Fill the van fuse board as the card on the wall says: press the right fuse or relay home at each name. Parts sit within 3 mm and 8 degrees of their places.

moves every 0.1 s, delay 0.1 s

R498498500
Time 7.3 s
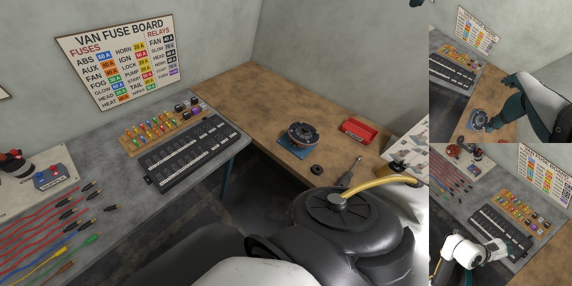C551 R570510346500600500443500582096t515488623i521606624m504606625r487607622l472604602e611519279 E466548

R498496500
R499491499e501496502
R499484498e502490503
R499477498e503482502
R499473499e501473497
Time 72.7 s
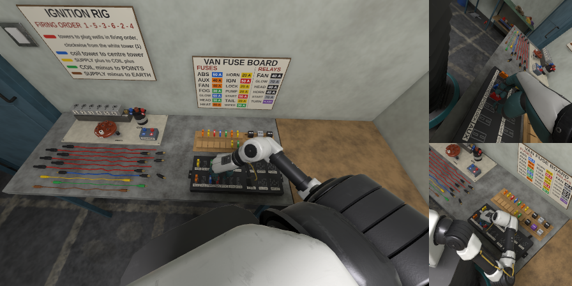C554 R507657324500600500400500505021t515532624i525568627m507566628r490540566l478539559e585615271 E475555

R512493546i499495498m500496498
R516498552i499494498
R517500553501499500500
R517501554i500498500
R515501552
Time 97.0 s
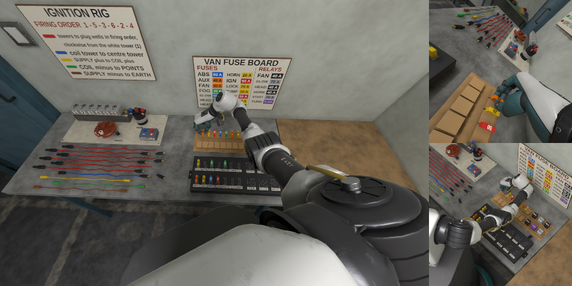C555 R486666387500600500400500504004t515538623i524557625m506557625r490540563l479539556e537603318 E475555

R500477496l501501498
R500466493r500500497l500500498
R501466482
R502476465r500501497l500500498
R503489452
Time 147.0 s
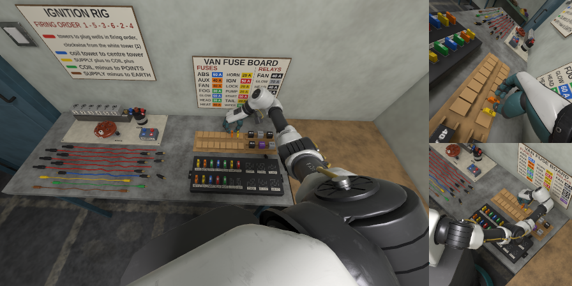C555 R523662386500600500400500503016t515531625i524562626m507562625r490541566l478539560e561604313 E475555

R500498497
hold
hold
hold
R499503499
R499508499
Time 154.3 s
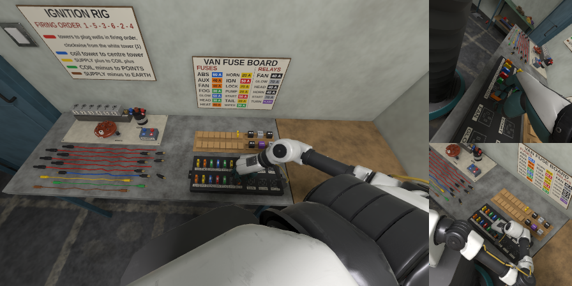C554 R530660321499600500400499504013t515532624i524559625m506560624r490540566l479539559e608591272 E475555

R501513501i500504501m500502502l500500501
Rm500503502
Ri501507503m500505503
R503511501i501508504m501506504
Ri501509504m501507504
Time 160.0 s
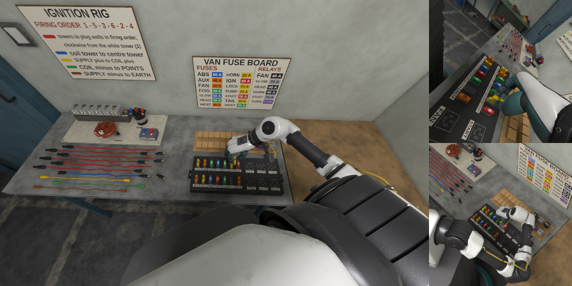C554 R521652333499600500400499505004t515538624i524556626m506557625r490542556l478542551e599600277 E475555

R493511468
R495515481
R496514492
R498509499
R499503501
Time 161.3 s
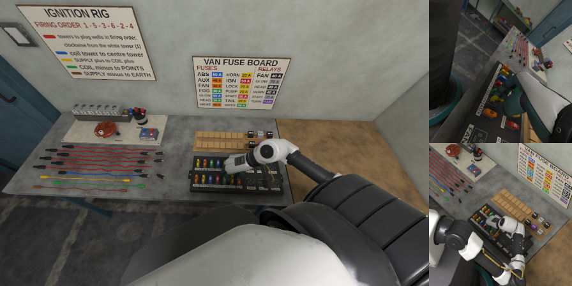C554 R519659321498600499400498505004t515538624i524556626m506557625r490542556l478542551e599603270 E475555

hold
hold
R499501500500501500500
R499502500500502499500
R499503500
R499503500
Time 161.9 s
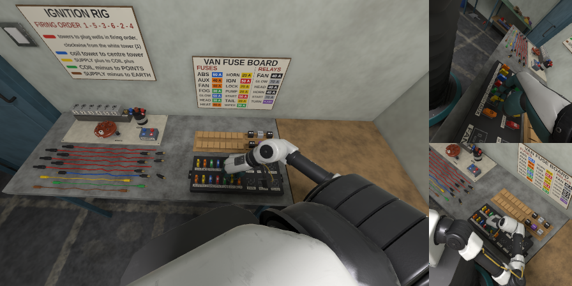C554 R519660321498600499400498507004t515538624i524556626m506557625r490542556l478542551e598604269 E475555

R499505500
R499506500
R499506500
R499506500
R499504500
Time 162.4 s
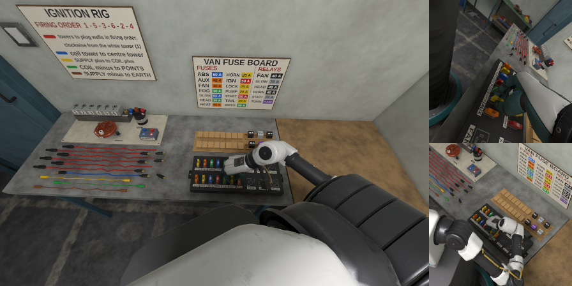C554 R518662322498600500400498507004t515538624i524556626m506557625r490542556l478542551e597605268 E475555

hold
hold
R499502500t501509497i499494498m500495498
R499500500t500499500i500499500m500499500
Rt500498500i500502500m500502500
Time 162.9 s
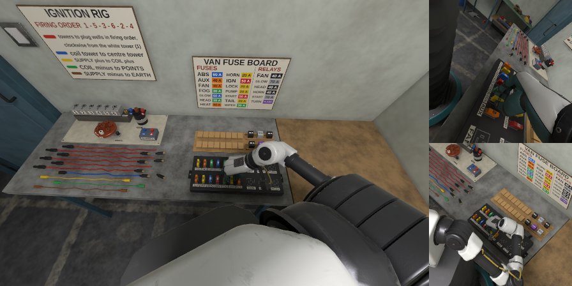C554 R518662321498600500400498507005t515536624i524556626m506557625r490542556l478542551e597605268 E475555

Rt500497500i500504500m500505500
R499500500t500497500i500505500
R499498500
R498490500m500504501
R499483500500499499500m500504501
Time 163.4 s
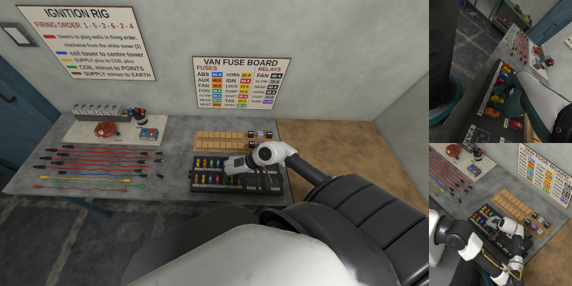C554 R518661321498600499400498507014t515533624i524562626m506561625r490542556l478542551e598605269 E475555

R504485500501498499500i500501500m500500501r500499502l500499501
R510491500501498499500m500499500r500499506l501498505
R510498499r500499506l500499504
R505503499r500500503l500499503
R501507500i500499499r500500502l501498503
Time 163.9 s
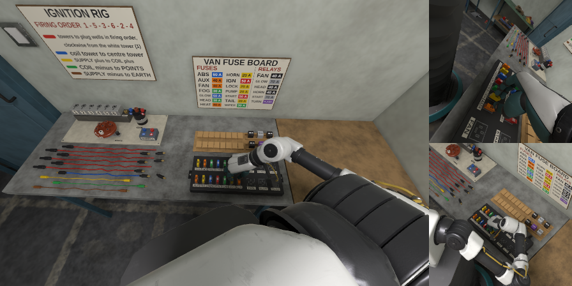C554 R522658321500600500400500505015t515532624i524562626m506562625r490541562l478540555e603598271 E475555

R499507500t500499500r500500502
R499509501500499499500l501499502
R500512501i500502501m501501501r500500502l500500501
R500514501500500496500r500500502l500501501
R500514501499500493500m501503501
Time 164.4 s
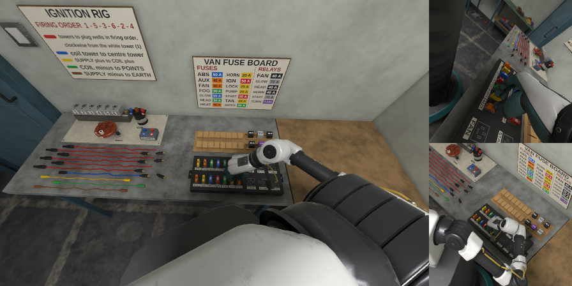C554 R522660322500600501400500504013t514532624i523560625m506560625r490540565l479538558e601601271 E475555

Ri500503501m500503501l500501501
Ri501504502
R503513501500501498500t501501500i501505502
Ri501506502m500504502
Ri501507502
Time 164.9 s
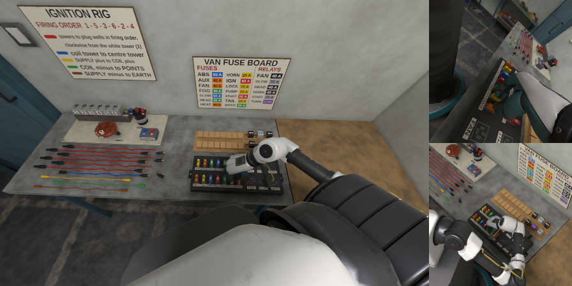C554 R521660322504600500400504504014t514531624i523559624m506561624r490541565l478539559e599603272 E475555

Rt501502500i501508502
R502505501t501491500i501519502m500515502
R500491500t501489500i501522502m500517502
R492479509500499499500i501522502m500517502
R483474523500496501500t500497500i500504500m500504500
R478478537500494501500t500501500i500493499m500496499
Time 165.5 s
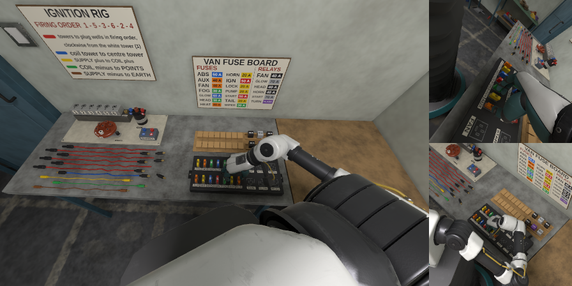C554 R520655323505600500400505503043t515521624i524581626m506578626r490541565l478539559e597603275 E475555

R475485545500493501500i499491499m500494499r500500501
R474489547500492501500
R475491546500492501500i500498500m500498500
R478492541500492501500
R482493534500492501500
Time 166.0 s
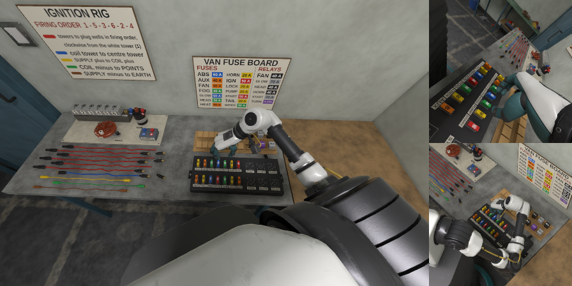C554 R508649346502600500401502490035t515522624i524572625m506572625r490540566l478539559e572615292 E475555

R487494524501492502500
R492496516501492502500
R496497508501494501500
hold
hold
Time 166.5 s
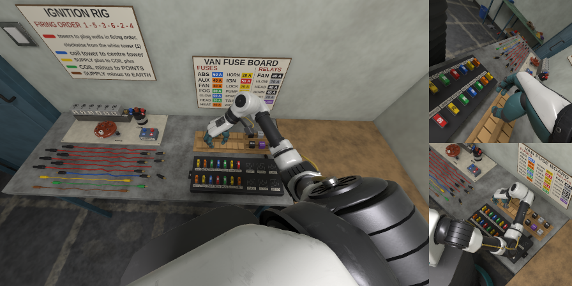C554 R503647356500600500403500477034t515522624i524571625m506572625r490540566l478539559e563614299 E475555

hold
hold
hold
R500499498
hold
hold
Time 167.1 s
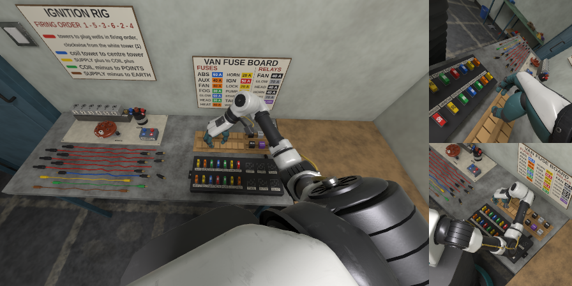C554 R504647356500600501403500477034t515522624i524571625m506572625r490540566l478539559e563615299 E475555

R499498498
hold
hold
B501498495
B504493482
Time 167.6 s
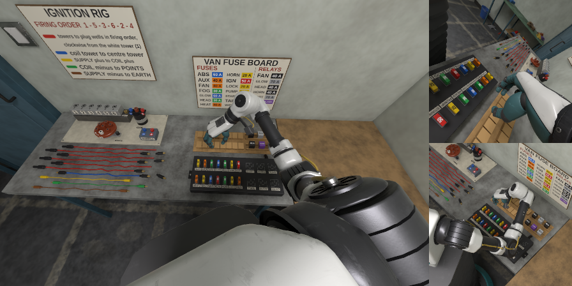C554 R504647356500600501403500477034t515522624i524571625m506572625r490540566l478539559e563615299 E475555

B508485465
B511478449
B512474441
B512474440
B511477446
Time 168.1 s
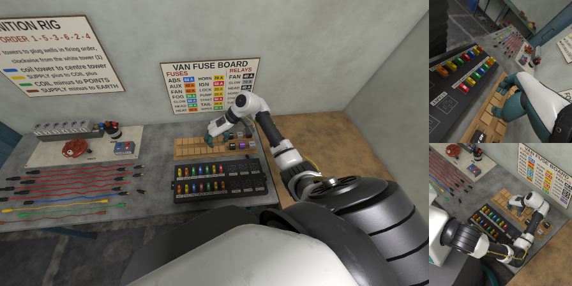C555 R504648356500600500403500477034t515522624i524571625m506572625r490540566l478539559e563614298 E475555

B508483458
B505491476
hold
hold
hold
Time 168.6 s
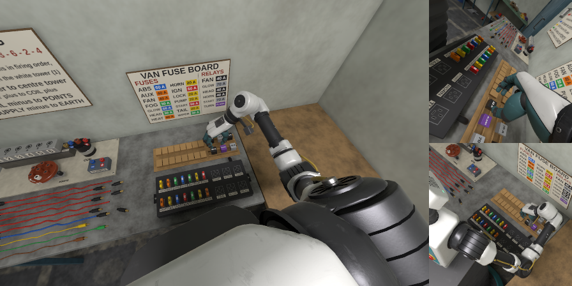C554 R503647355500600501403500477034t515522624i524571625m506572625r490540566l478539559e563615299 E475555

hold
hold
hold
hold
hold
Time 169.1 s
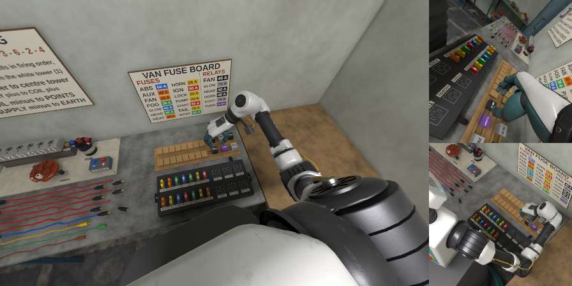C555 R504647356500600501403500477034t515522624i524571625m506572625r490540566l478539559e563615299 E475555

hold
R497503501
R496509505
R494517509
R493523511
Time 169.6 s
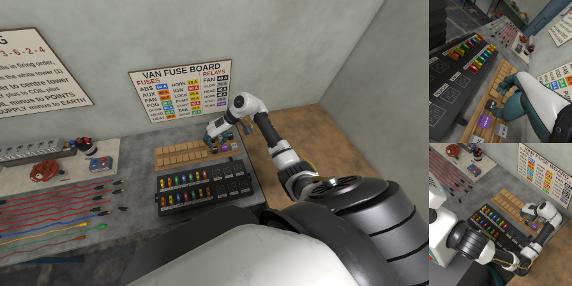C554 R502651358500600500403500477034t515522624i524571625m506572625r490540566l478539559e560615300 E475555

R493524508
R496520504
R498513501500501500500
R499508500
R500503499
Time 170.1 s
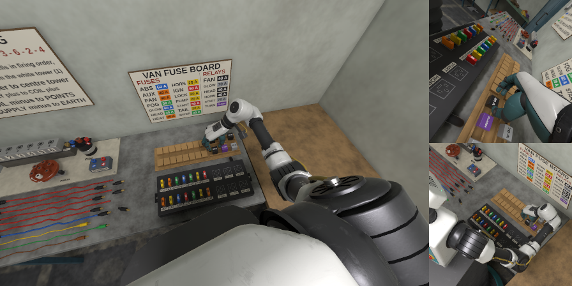C554 R501661360500600500402500478034t515522624i524571625m506572625r490540566l478539559e556616300 E475555

hold
hold
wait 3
R499504499
R499509499
R499510499
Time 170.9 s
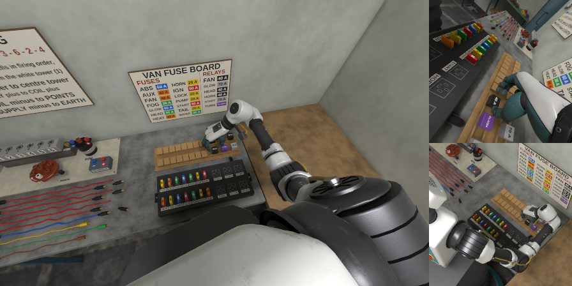C554 R501663360500600500402500478034t515522624i524571625m506572625r490540566l478539559e556616300 E475555

R499507499
R499503499
hold
hold
Rt500504500i500495500m500495500
hold
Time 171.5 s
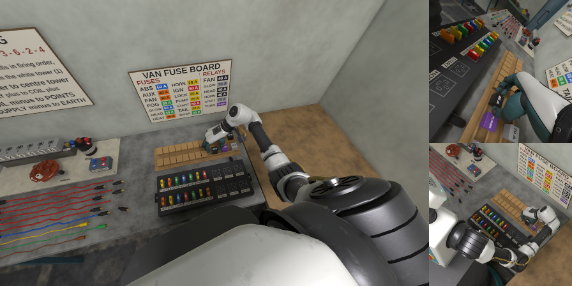C554 R500666361500600500402500478034t515522624i524571625m506571625r490540566l478539559e555617299 E475555

Rt499504500i500495500m500495500
Rt499504500i500495500m500495500
Rt500499500i500494500m500497500
Rt501505499i499498499m500498499r500500499
Rt502513497i499496499m500496498r500500497l501500498
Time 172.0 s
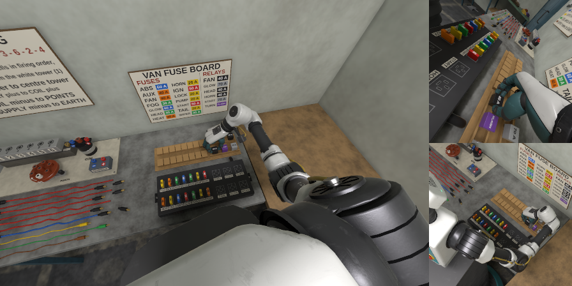C554 R500666360500600500402500478026t515524625i524564626m506565626r490540566l478539559e555617299 E475555

Rt502521494i499494497m500493496
R500497499i499492497m500492496r500500497l501500497
R500491499t501519495i499490497m499490497r500500497
R499482498m499490497r500500497l501500498
R500469495r500500497l500500498
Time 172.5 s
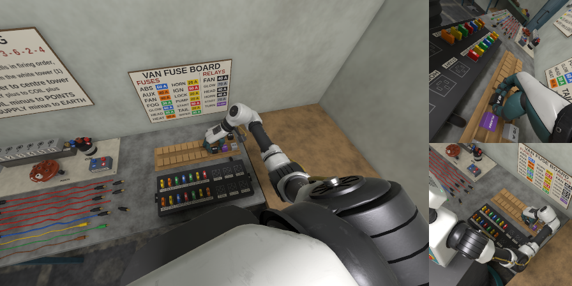C554 R501664360500600500402500478023t515527624i524565625m506565625r490540562l479539556e556616299 E475555

R501463488500499500500r500500497l500500498
R503471472
R505483456r500501497l500501498
R507493446
R507497444
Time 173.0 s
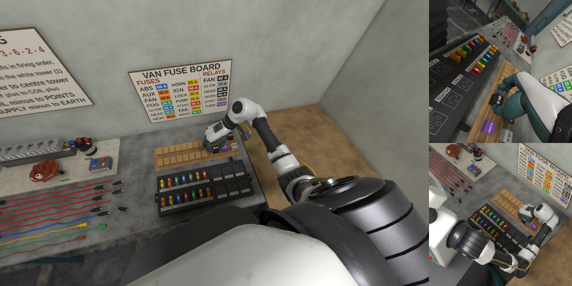C555 R502651347500600500403500477023t515527624i524565625m506565625r490541558l479540553e567618290 E475555

R506499445500499500500t502519494r500501499l500501499
R506499446
R506499449
R505501454500500501500r499501499l500501499
R503508465
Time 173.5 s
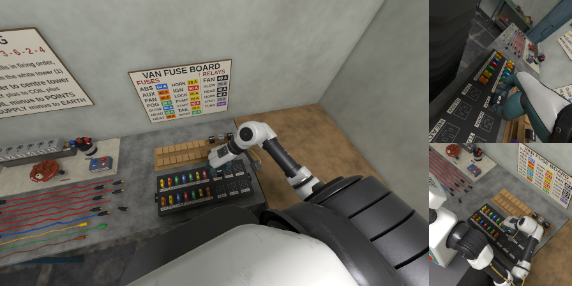C554 R506651320500600501403500476023t515527624i524565625m506565625r490542557l478541551e582616273 E475555

R502514477
R500514489
R499511497499499500500
R499506501
hold
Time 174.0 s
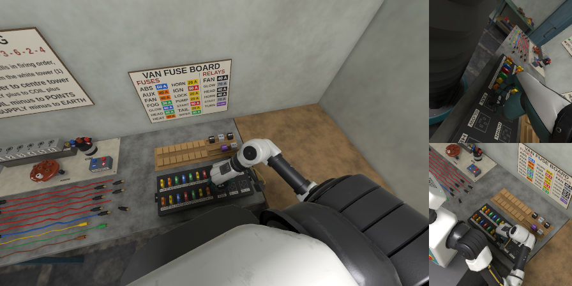C554 R507658312499600501403499476023t515527624i524565625m506565625r489542556l478542551e583617266 E475555

hold
R499499500
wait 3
R498499501
hold
hold
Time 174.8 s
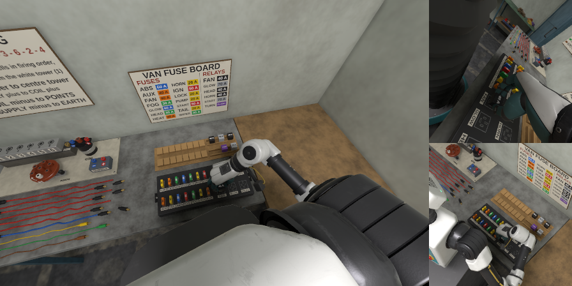C554 R507658312499600501403499476023t515527624i524565625m506565625r489542556l478542551e583617266 E475555

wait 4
R499501500501501500500
R498502500501502500500
R498503500
R498503500
R499504500
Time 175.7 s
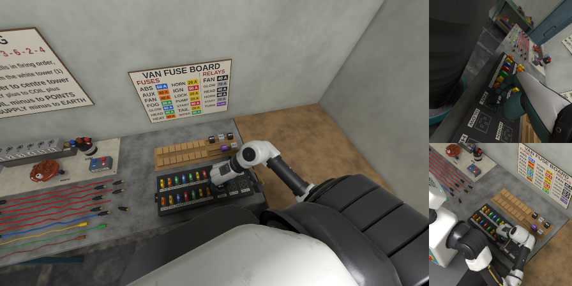C554 R506659312499600501403499477023t515527624i524565625m506565625r489542556l478542551e583617265 E475555

R499504500
R499504500
R499505500
R499504500500500500500
hold
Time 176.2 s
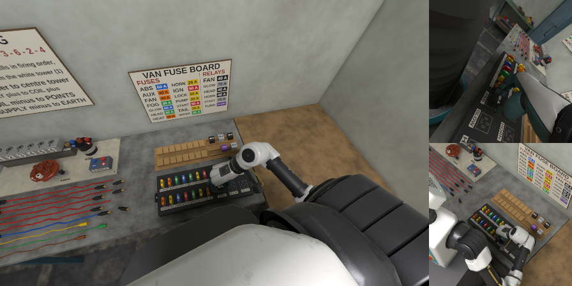C554 R506661312498600502403499477023t515527624i524565625m506565625r489542556l478542551e582618265 E475555

hold
R500505501
R500507501
R500507500
hold
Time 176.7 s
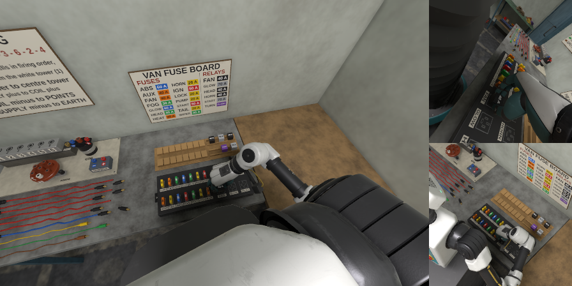C554 R506661312498600502403499477023t515527624i524565625m506565625r489542556l478542551e582618265 E475555

hold
hold
R500503501t501509498i499495499m500495499
R499500500t499500500i500499500m500499500
R499500500t500498500i500502500m500502500
R499500500t500496500i500504500m500504500
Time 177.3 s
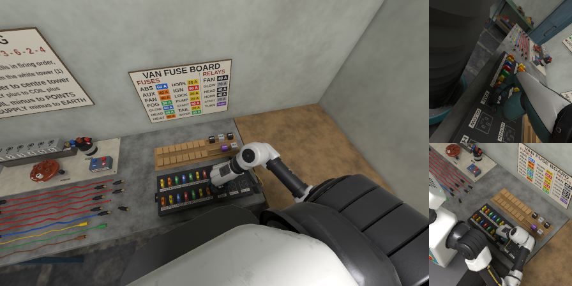C554 R506661312499600502403499477026t515525624i524566625m506566626r489542556l478542551e582618265 E475555

hold
R499498500i500504500m500504500
R498490500r501498503l500499501
R500483500499500499500r500498506l500498503
R509484502r500499505l501498506
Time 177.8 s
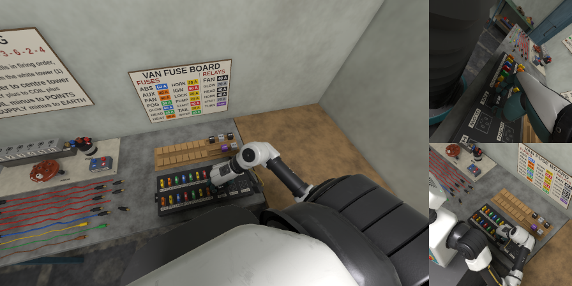C554 R507658312499600501403499477034t515522624i524571625m506571626r490541559l478541552e583617266 E475555

R517491505499501499500r500500503l501499503
R516499504r500500502l501498503
R509504502r500500502l501499503
R503506500r500500502
R500507500r500500502
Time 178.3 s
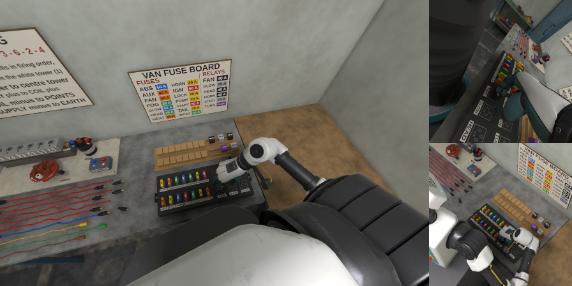C554 R513658313499600500402500478034t515522624i524571625m506571625r490540564l479539558e590612268 E475555

R500508501r500500502l500500501
R502511501i499501500r500500502l500500501
R503515502i499502501m500502501
R503517502i499504501m500503501
Ri500504502m500504502
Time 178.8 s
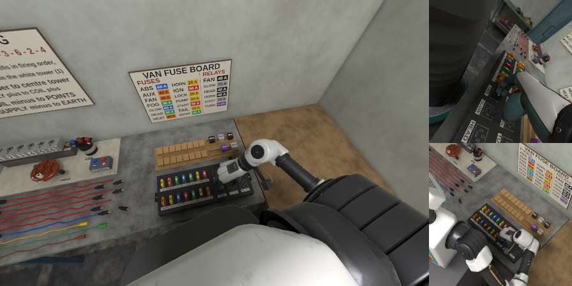C554 R513660314497600500403497478032t515522624i523569624m506570624r490540566l479539559e590612268 E475555

hold
R502513502501500496500i500504502
R502513502i500505502m501504502
Rm501505502
R501506503
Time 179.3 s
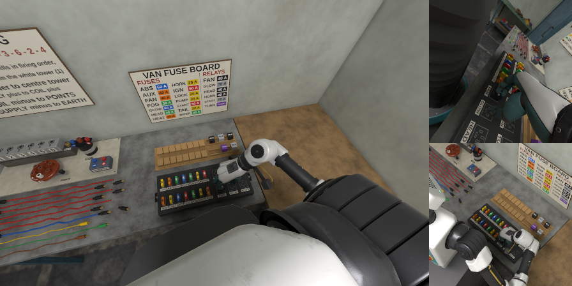C554 R513659314497600499403497477032t515522624i524569625m506570624r490540566l479539559e589612268 E475555

R500492504i500506502m500506502
R497486515m500505502
R496488533i500501500m500500501
R497495547i500497499m500497499
R498500553
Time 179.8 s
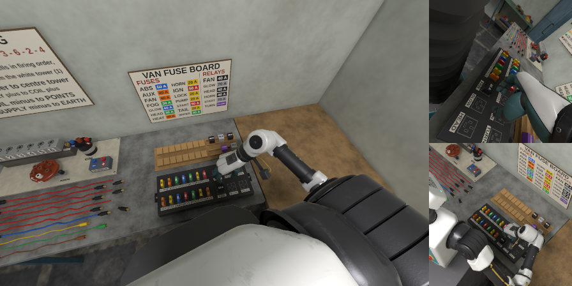C554 R513656325500600500402500478037t515522624i524574626m507574627r490540566l479539559e585613276 E475555

R498501555m500498499
R498501555i500499500
R498500553501499500500
R498500551
R499502543
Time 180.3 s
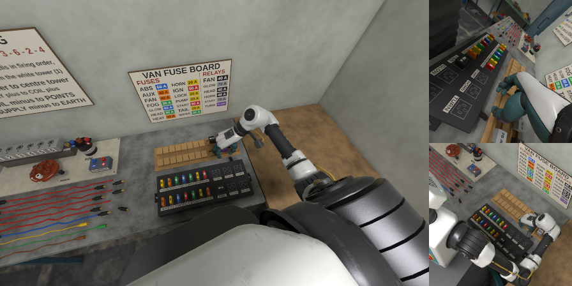C554 R512657353500600500403500477035t515522624i524572626m507572626r490540566l479539559e570615294 E475555

R499506533
R499508521
R499508509
R500507501
hold
